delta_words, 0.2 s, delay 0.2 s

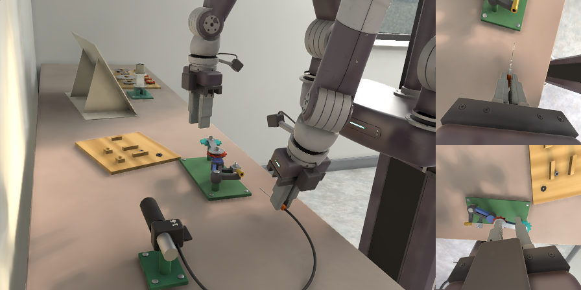R -23 282 931, 0 100 0, -59 0 80, 30. L 149 361 701, -16 92 35, 91 0 42, 9. Base. Camera 419, 3 34 94, 100 -7 0

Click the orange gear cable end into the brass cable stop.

R right 0 L left 35 up 8 away 36 tipaway 1 cw 3 close 9 B500500500
